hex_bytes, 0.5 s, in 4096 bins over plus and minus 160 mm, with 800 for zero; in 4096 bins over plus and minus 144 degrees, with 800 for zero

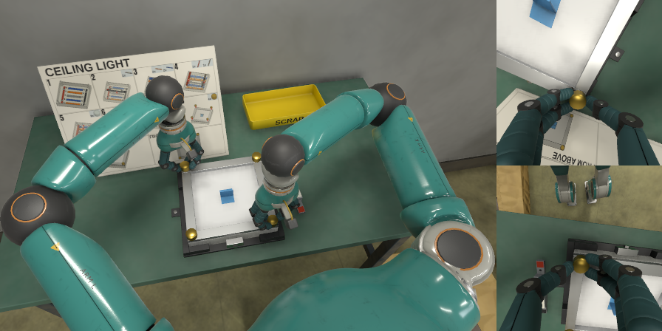R 66 661 333, 1 100 1, -93 2 -36, 14, tips 0 -16 145, 12 17 146, -12 15 146. L -156 663 482, 0 100 1, -83 1 -56, 15, tips 0 16 145, 12 -16 146, -12 -15 146. Base. Camera 738, 1 81 59, 100 -1 0

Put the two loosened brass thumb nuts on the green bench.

7F27F376E8028048EEFEF8007DA80F80082280180081E80A8077FF77F8038028B8FFC80082781A8007F080C8007F080D800800800
